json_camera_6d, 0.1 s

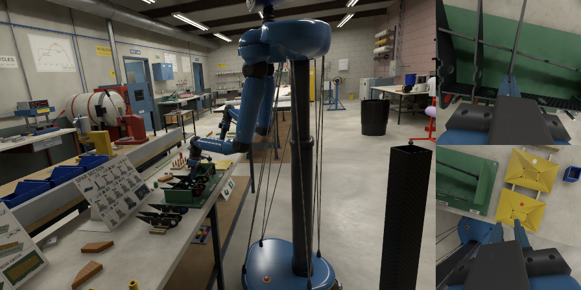R 28 -42 1881, -25 95 19, -17 -23 96, 26. L -149 196 1565, -11 95 30, 27 -26 93, 4. Base. Camera 1434, -9 -96 -25
{"right": {"position": [0.028, -0.042, 1.881], "rotation": [-0.953, -0.208, -0.219, -0.170, -0.231, 0.958], "gripper": 0.026}, "left": {"position": [-0.149, 0.196, 1.565], "rotation": [-0.957, -0.183, 0.227, 0.269, -0.261, 0.927], "gripper": 0.004}, "base": [0.000, 0.000, 0.000]}

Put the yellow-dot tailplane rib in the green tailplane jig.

{"right": {"position": [0.028, -0.042, 1.881], "rotation": [-0.953, -0.208, -0.219, -0.170, -0.231, 0.958], "gripper": 0.026}, "left": {"position": [-0.148, 0.205, 1.567], "rotation": [-0.957, -0.185, 0.226, 0.269, -0.262, 0.927], "gripper": 0.000}, "base": [0.000, 0.000, 0.000]}
